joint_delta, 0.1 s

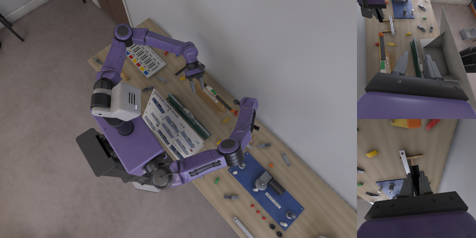R joints 107 21 42 67 89 77 -86, 628 -249 931, 6 -23 -97, 98 19 2, 19. L joints 104 45 74 99 123 69 -84, 478 40 1083, -19 -70 -68, -97 22 5, 42. Torso joints 805. Base. Camera 107 -314 2102, 17 26 -95, 81 -58 -1

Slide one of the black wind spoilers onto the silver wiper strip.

R560493467571443493483481 L523435534346521705343500 B500500500
